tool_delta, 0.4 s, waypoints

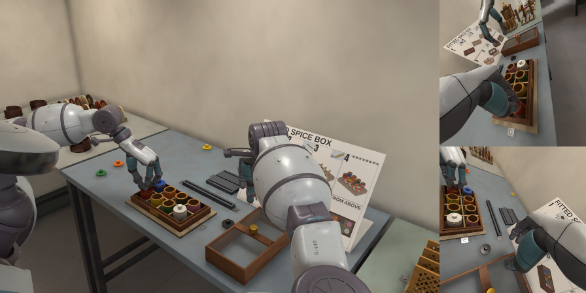R 89 566 891, 0 100 1, -7 -1 100, 52, tips 21 22 154, 34 94 155, 9 94 155. L -253 632 1025, 0 100 0, -98 0 20, 0, tips 22 -46 153, 30 -62 154, 6 -71 155. Base. Camera 1511, 0 43 90, 100 -1 0

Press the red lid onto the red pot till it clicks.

R501500500500500500501t500500500i500500500m500500500 L500500510500500500500t499494498i499501499m501506497 B500500500
